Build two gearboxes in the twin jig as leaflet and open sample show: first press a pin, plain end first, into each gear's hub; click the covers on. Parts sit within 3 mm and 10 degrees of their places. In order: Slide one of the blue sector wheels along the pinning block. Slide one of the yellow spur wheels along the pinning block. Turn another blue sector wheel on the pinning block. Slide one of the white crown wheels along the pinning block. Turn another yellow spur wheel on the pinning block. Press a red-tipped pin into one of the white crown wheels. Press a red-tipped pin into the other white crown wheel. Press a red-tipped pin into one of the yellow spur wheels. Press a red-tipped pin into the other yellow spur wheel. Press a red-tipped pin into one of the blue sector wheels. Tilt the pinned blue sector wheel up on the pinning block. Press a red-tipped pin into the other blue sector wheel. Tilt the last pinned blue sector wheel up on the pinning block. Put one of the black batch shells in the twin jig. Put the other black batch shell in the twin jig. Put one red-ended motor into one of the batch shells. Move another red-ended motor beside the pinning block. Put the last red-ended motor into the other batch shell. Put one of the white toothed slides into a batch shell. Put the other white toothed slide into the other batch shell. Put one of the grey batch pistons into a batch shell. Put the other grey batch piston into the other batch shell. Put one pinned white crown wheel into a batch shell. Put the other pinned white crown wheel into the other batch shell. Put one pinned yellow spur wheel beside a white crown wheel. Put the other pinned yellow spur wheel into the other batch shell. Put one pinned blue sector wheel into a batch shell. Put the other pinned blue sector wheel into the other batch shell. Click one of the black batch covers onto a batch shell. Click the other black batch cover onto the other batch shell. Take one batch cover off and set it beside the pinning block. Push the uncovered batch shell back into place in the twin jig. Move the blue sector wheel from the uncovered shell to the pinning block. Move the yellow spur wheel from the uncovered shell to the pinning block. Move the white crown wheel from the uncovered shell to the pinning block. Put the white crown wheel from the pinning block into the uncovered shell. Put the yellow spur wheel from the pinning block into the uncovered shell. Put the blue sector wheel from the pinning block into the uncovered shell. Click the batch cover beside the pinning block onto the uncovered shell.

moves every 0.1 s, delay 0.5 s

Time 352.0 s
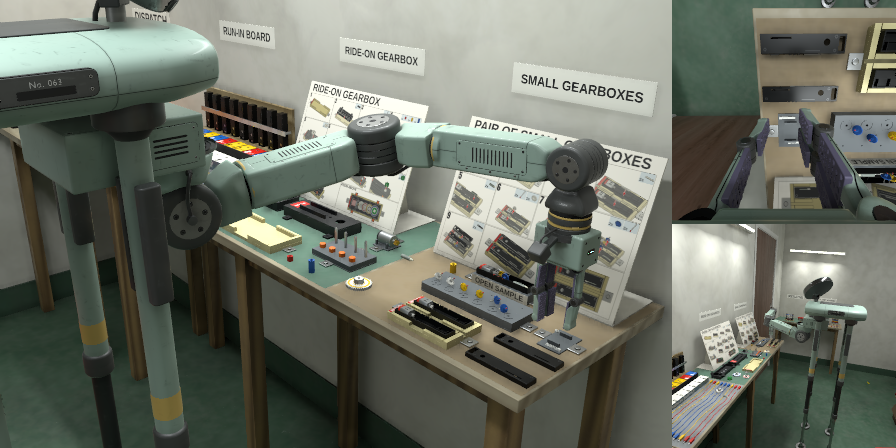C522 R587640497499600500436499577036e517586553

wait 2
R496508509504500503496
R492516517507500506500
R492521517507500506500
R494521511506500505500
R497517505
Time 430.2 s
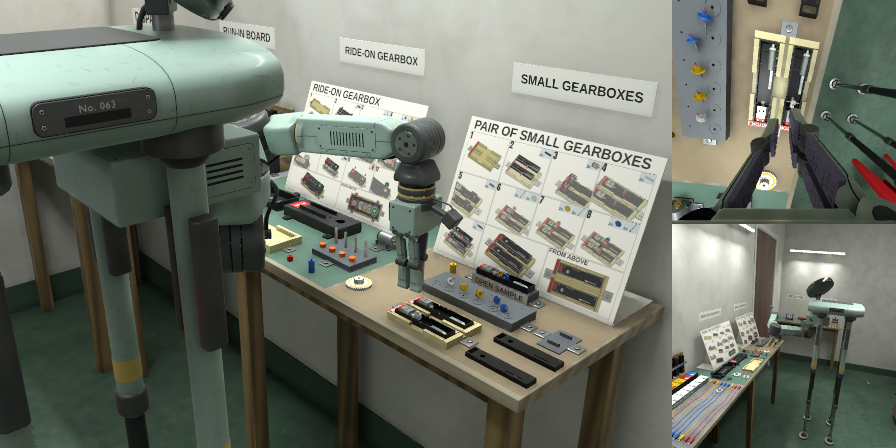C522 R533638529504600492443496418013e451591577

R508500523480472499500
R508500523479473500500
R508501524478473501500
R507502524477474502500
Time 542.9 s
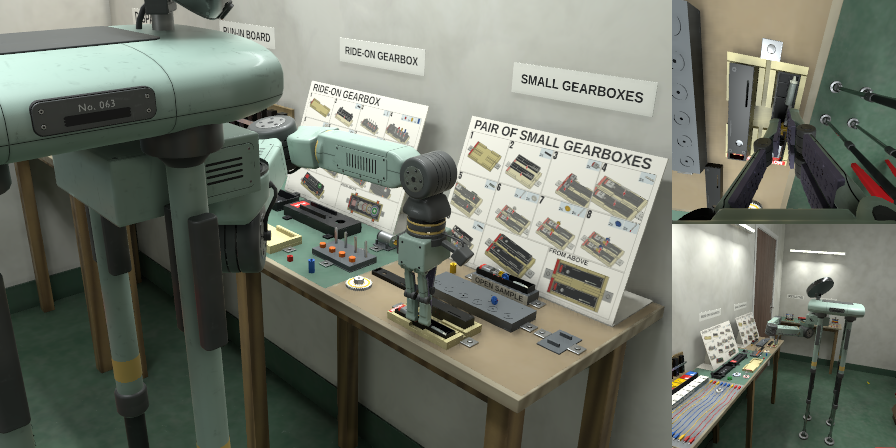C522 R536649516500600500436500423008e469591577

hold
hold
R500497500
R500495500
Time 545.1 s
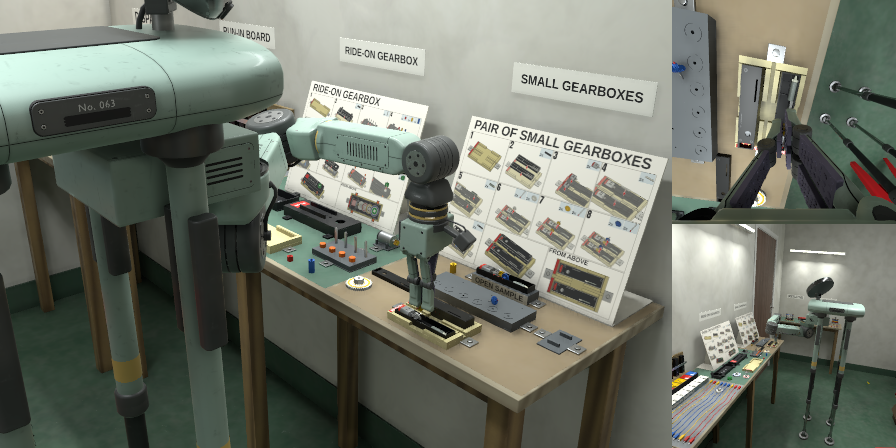C522 R536642517500600500436500423002e469588577

R519500527487470496500
R519500527485470498500
R519500526484471499500
R519501526483470500500
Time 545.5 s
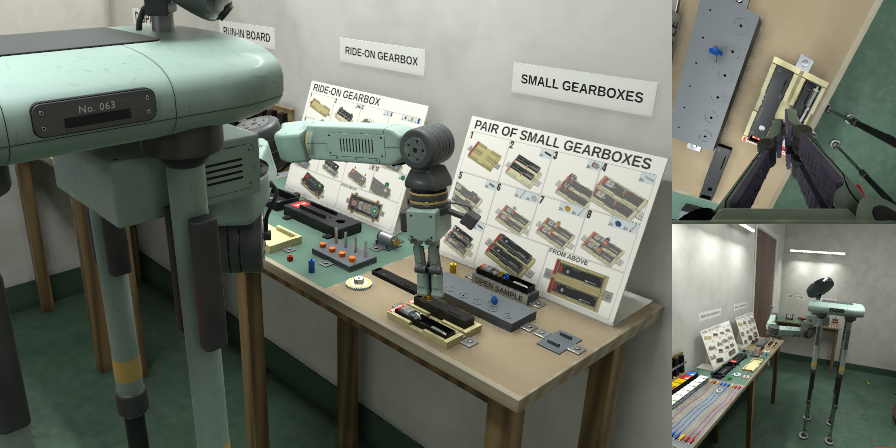C522 R542639525509599487467491406002e459594578

R519503527483470500500
R518508524482472501500
R515514520482474502500
R510518513485480503500
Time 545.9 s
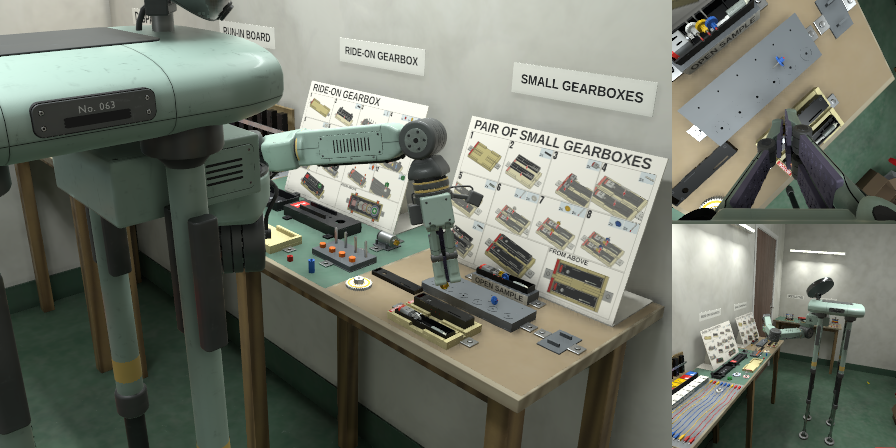C522 R550639536521594473509471405002e452600578

R505518507489486502500
R501512502494493501500e496516497
R500505500498497500510e498509498
R500501500500499500503
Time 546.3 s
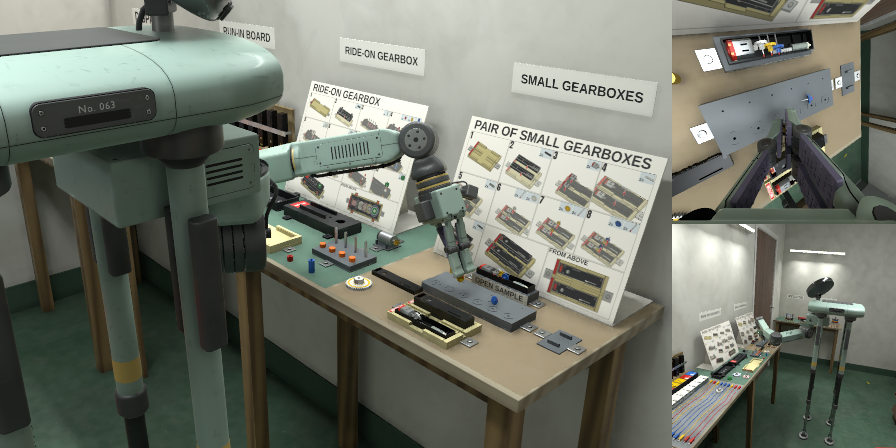C522 R557643546533586460545449427002e449609577

R500500500501500500500
R498496502
R497493503
R495488506
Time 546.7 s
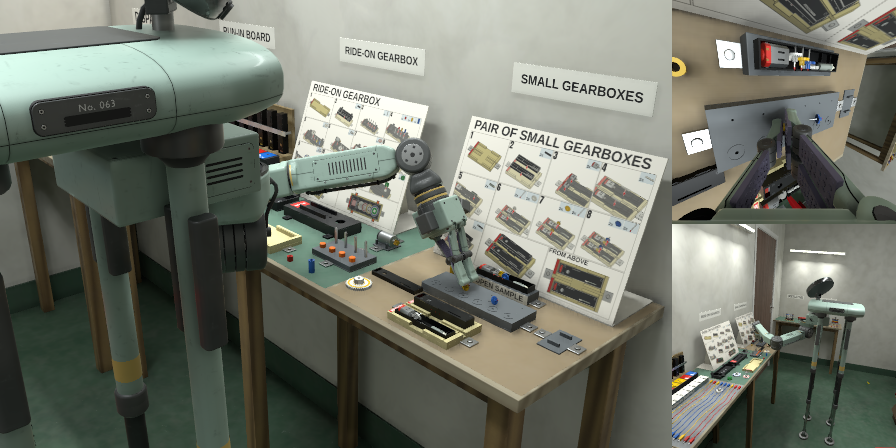C522 R558648548537582456555442440002e447615576

R494486508
R495490506
hold
hold
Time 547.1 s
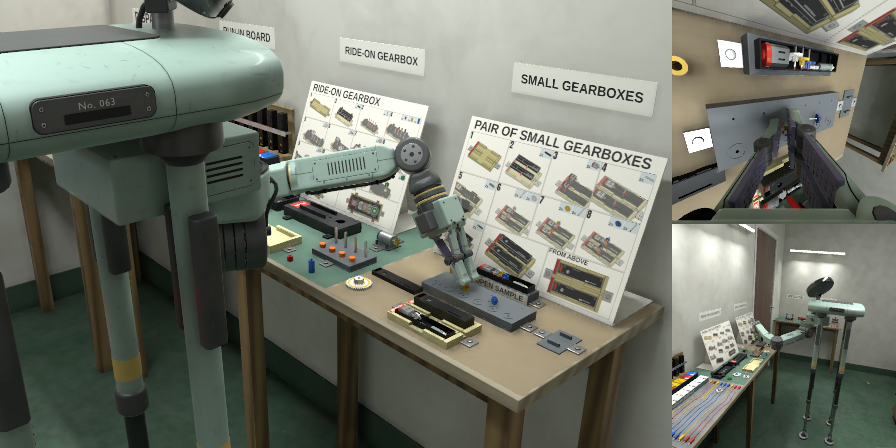C522 R558646548537582456555443439008e446614576

R495494494508510498500
R490489488515521496500
R485489483519527496500
R482495481519529496500
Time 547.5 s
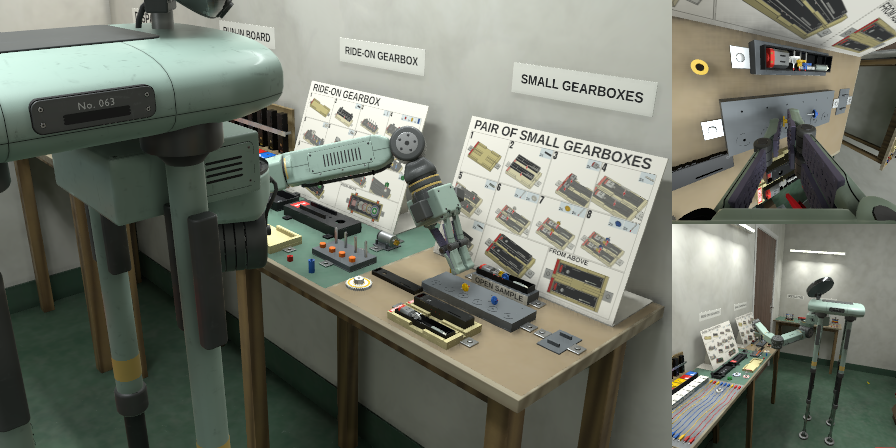C522 R556642551537582456555443439008e445612576

R481498481519529497500
R481499481518530498500
R482499480516531500500
R482499480515532501500
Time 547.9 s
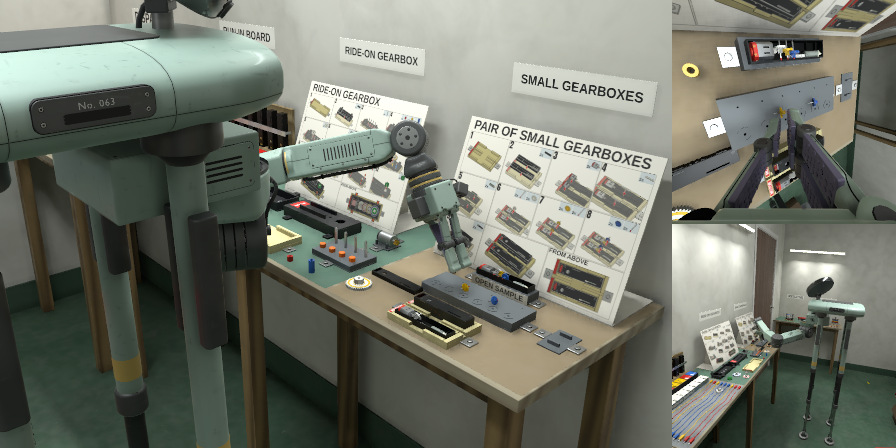C522 R552639546531588463536453419008e446607577

R482499480515531502500
R482499481514531503500
R481499481513532504500
R482499481511532505500e518489500
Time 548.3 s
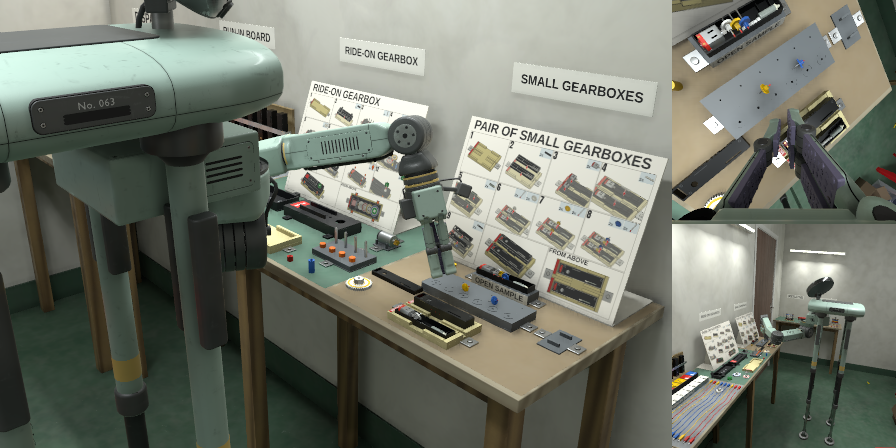C522 R544639538520595476494477403008e447601578

R483499481510530506500e521491500
R486499484508526506500e519491500
R491499491504515504500
R496500497501505501500
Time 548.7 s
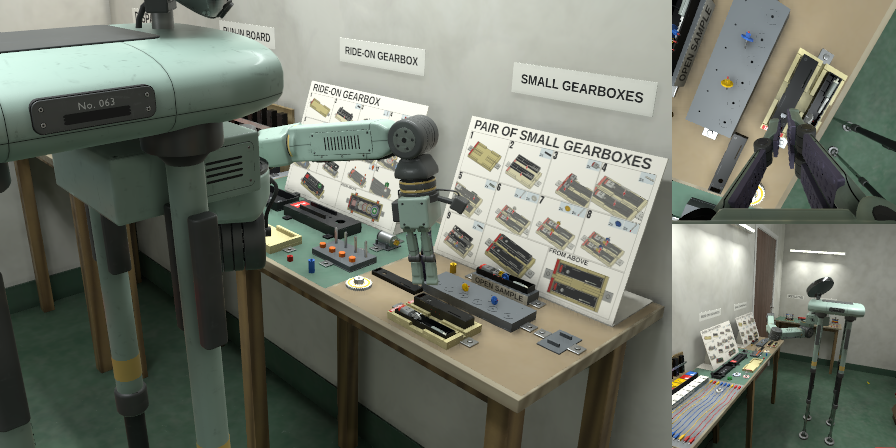C522 R537638530509599490451495413008e453594578

hold
R501500500500500500500
hold
hold
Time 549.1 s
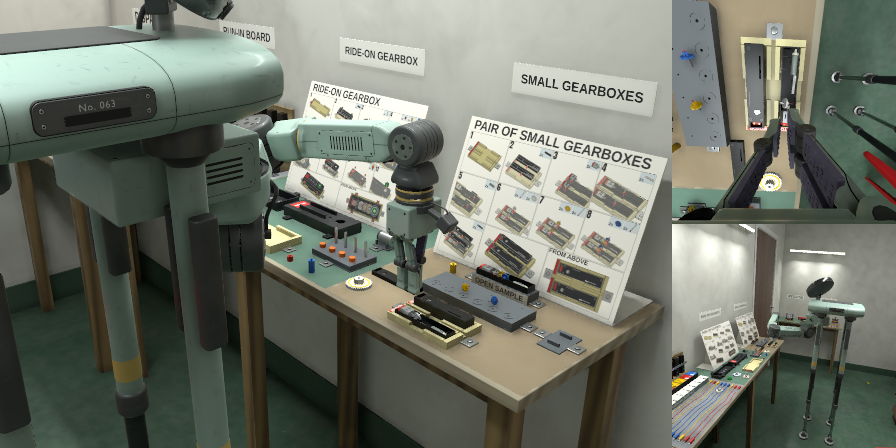C522 R531638524500600500424500435008e460591578

hold
hold
hold
R508506494500500500511
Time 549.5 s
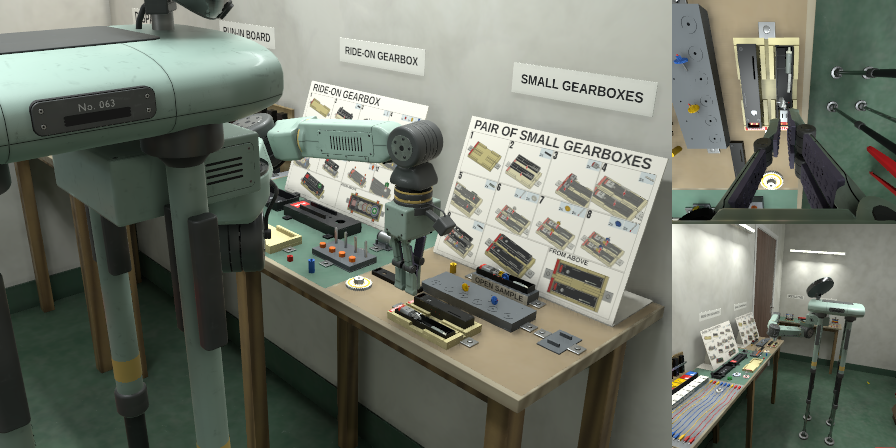C522 R531638524500600500423500436008e460591578

R516512488
R516517488
R510517493
R505512497
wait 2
